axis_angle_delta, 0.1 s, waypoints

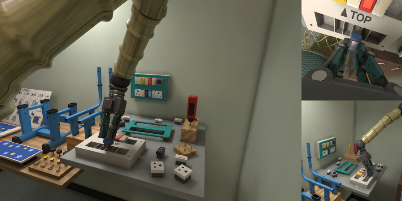R 521 -151 106, -46 -9 -88, 19 -98 0, 21. Base. Camera 104 -576 394, 84 48 -25, 50 -87 3

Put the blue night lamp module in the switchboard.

position: 0.0 0.0 -1.0; rotation: 0.11 0.28 0.95 0.6; gripper: 1.3
base: 0.0 0.0 0.0
